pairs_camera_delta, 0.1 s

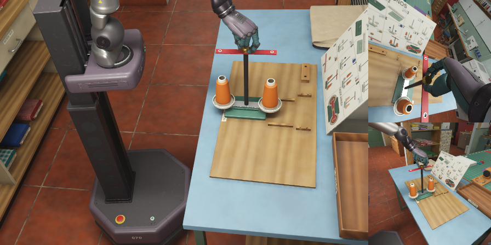R 201 -246 1422, 11 67 73, 84 33 -43, 20, tips 14 29 124, 24 63 126, 6 64 125, -10 41 57, -22 41 52. Base. Camera 1186, -11 -68 -73

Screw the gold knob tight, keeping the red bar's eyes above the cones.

position x=+0 y=-1 z=+0 rotation rx=+2.2 ry=+16.1 rz=+17.7 grip=-15 thumb thumb_x=+5 thumb_y=+14 thumb_z=-4 index index_x=-2 index_y=-12 index_z=-4 middle middle_x=+0 middle_y=-6 middle_z=-2 ring ring_x=+0 ring_y=+2 ring_z=-1 little little_x=+0 little_y=+1 little_z=-1 | base forward=+0 left=+0 turn_left=+0.0
